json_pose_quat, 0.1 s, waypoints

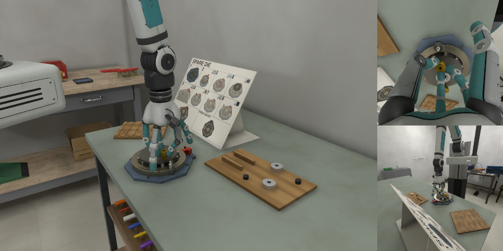R 445 -87 70, 0 0 -100, -4 100 0, 17, tips 0 -16 146, 89 -29 145, 13 12 146, -8 15 146, -89 -29 145. Base. Camera -108 -552 433, 76 53 -37, 56 -83 -3
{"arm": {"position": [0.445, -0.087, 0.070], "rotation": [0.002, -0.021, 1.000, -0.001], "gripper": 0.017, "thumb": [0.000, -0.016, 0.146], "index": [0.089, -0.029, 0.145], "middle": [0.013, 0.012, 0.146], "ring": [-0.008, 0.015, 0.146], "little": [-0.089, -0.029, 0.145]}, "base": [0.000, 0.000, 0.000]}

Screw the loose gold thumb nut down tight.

{"arm": {"position": [0.444, -0.086, 0.071], "rotation": [0.000, -0.021, 1.000, 0.000], "gripper": 0.004, "thumb": [0.000, -0.012, 0.144], "index": [0.090, -0.029, 0.145], "middle": [0.009, 0.010, 0.144], "ring": [-0.007, 0.011, 0.144]}}
